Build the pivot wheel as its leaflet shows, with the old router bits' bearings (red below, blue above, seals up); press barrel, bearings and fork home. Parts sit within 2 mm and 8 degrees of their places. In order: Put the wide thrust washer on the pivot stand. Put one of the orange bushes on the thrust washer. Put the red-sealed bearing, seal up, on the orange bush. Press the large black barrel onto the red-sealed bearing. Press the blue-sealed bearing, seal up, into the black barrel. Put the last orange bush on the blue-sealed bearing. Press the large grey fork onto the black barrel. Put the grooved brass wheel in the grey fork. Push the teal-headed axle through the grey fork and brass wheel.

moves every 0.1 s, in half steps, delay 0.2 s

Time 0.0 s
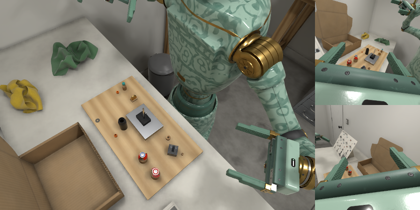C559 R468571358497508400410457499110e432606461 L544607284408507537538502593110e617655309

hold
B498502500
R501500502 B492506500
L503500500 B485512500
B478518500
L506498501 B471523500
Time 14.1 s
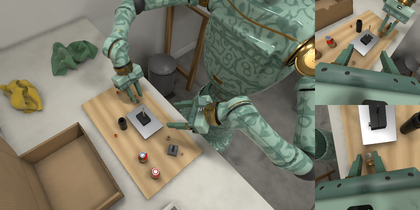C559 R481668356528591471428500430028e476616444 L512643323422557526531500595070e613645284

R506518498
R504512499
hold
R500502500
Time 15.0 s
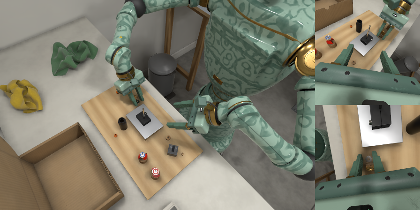C559 R482672355529591471428500430022e477619443 L512643323422557526531500595070e614645284

hold
R500502500498500501497
hold
R500502500500500500497
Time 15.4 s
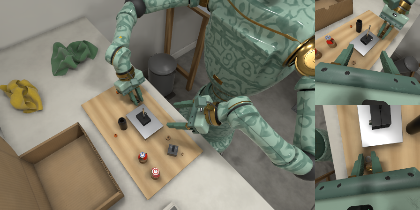C559 R482672355529591471428500430017e477619443 L512643323422557526531500595070e613645284

hold
hold
R500502500500500500496
R500502500500500500509
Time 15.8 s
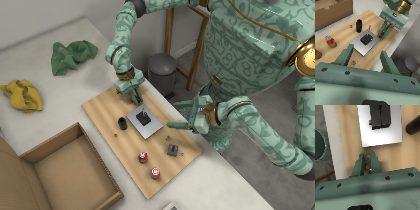C559 R482672355529591471428500430016e477619443 L512643323422557526531500595070e613645284

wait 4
R501480502
R502460499
R502448493500506500500
R507448487500512500500
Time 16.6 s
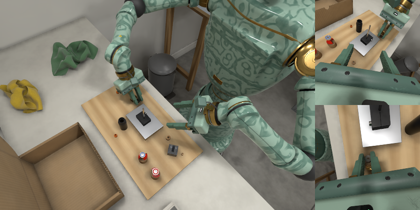C559 R482668355529591471428500430016e476617443 L512643323422557526531500595070e613645284

R512442470500522500500
R516434453500532500500
R519432447500536500500
R517432448500538500500
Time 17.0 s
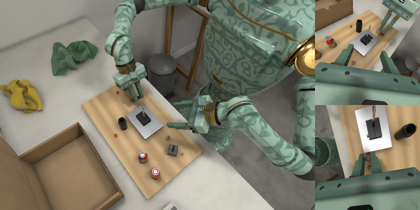C559 R484656349524591467418500443016e476611439 L512643323422557526531500595070e613645284

R514438453500534500500
R513448462498528501500
R508470478498516501500
hold
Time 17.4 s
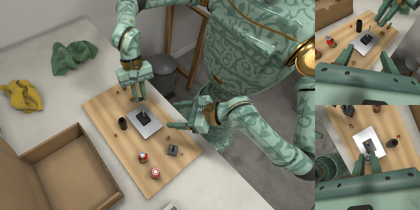C559 R487643339515591462406500465016e478605431 L512643323422557526531500595070e613645284

R500500500
R500500500500500500500
R503500497
R508502481
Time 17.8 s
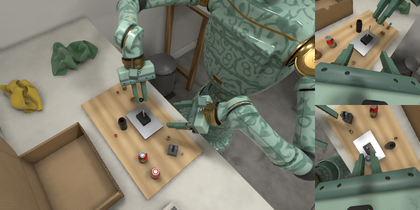C559 R487642338513591461406500467016e478604430 L512643323422557526531500595070e613645284

R511504463
R511506466
R506506479
hold
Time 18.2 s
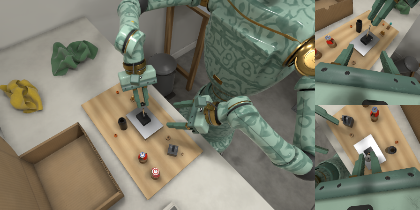C559 R489643332513592462406500467016e480604424 L512643322422557526531500595070e613645284

hold
hold
hold
hold
R500500500
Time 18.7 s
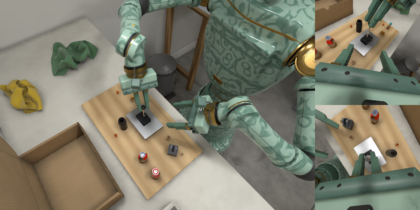C559 R489643331513591462406500467016e480604423 L512643323422557526531500595070e613645284

R500502500
R503506500
R503508500
R501510502
R500520500
R500532500
